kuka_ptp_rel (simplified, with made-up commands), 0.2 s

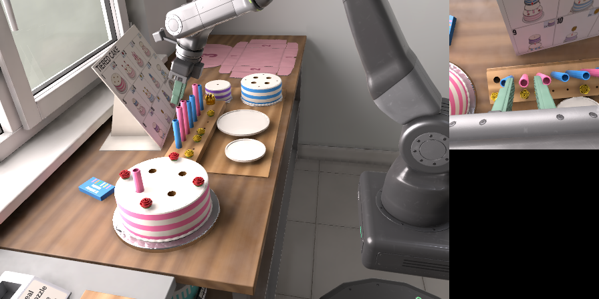R joints 13 40 71 6 49 -17, 665 -187 169, 34 0 -94, 1 -100 0, 30. Torso joints 404. Base. Camera 282 734 612, 23 -81 -53, -97 -24 -6

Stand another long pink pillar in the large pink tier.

PTP_REL {A1 -0.11, A2 -0.02, A3 0.06, A4 -0.05, A5 -0.04, A6 0.14}
